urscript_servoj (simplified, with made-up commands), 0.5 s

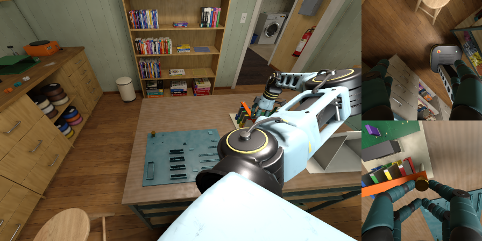R joints 65 120 -103 63 -56 66 -1, 79 -747 158, 8 4 -100, -41 91 0, 19, tips 19 -17 130, 19 18 131, -19 6 127, -19 -6 127. L joints 98 104 -96 139 -90 93 -55, 299 357 231, 0 0 -100, 0 -100 0, 112, tips 19 66 131, 19 -66 131, -19 -66 131, -19 66 131. Torso joints 757. Base. Head -55 44. Camera 97 -68 661, 41 -59 -70, -82 -57 0
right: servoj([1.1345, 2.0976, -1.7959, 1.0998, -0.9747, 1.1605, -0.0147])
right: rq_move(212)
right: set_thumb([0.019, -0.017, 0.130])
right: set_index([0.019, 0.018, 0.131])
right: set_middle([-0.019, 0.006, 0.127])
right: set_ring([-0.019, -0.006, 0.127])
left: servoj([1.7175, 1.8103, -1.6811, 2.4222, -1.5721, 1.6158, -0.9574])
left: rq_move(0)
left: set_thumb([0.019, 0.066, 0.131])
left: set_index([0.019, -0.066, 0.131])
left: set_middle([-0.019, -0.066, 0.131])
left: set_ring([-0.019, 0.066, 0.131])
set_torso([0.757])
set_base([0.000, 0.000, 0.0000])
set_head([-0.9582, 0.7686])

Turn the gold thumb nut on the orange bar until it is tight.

right: servoj([0.9124, 2.0776, -1.7690, 1.1077, -0.8323, 0.9991, 1.2088])
right: rq_move(245)
right: set_thumb([0.019, -0.006, 0.126])
right: set_index([0.019, -0.002, 0.123])
right: set_middle([-0.019, -0.002, 0.123])
right: set_ring([-0.019, 0.001, 0.123])
left: servoj([1.7179, 1.8093, -1.6805, 2.4213, -1.5712, 1.6166, -0.9572])
set_base([0.000, 0.000, 0.0002])
